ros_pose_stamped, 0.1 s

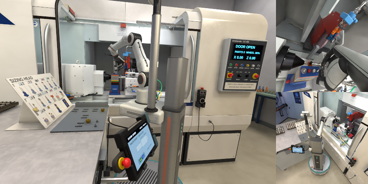R 644 -381 1182, -1 -6 -100, 18 -98 6, 6, tips 24 45 154, 26 83 157, 9 63 92, -14 60 82, -31 58 74. Base. Camera -393 911 1273, 49 -85 -20, -86 -51 4
pose: {position: {x: 0.6444, y: -0.3809, z: 1.1816}, orientation: {x: 0.995, y: 0.092, z: -0.009, w: 0.031}}
gripper: {position: 0.0063}
thumb: {thumb_x: 0.0242, thumb_y: 0.0455, thumb_z: 0.1545}
index: {index_x: 0.0259, index_y: 0.0827, index_z: 0.1568}
middle: {middle_x: 0.0094, middle_y: 0.0634, middle_z: 0.0917}
ring: {ring_x: -0.0141, ring_y: 0.0601, ring_z: 0.0816}
little: {little_x: -0.0307, little_y: 0.0585, little_z: 0.0738}
base: {forward: 0.0000, left: 0.0000, turn_left: 0.000}

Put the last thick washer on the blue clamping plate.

pose: {position: {x: 0.6444, y: -0.3812, z: 1.1707}, orientation: {x: 0.995, y: 0.092, z: -0.014, w: 0.026}}
gripper: {position: 0.0000}
thumb: {thumb_x: 0.0248, thumb_y: 0.0491, thumb_z: 0.1533}
index: {index_x: 0.0266, index_y: 0.0786, index_z: 0.1551}
middle: {middle_x: 0.0094, middle_y: 0.0630, middle_z: 0.0919}
ring: {ring_x: -0.0144, ring_y: 0.0596, ring_z: 0.0817}
little: {little_x: -0.0302, little_y: 0.0584, little_z: 0.0738}
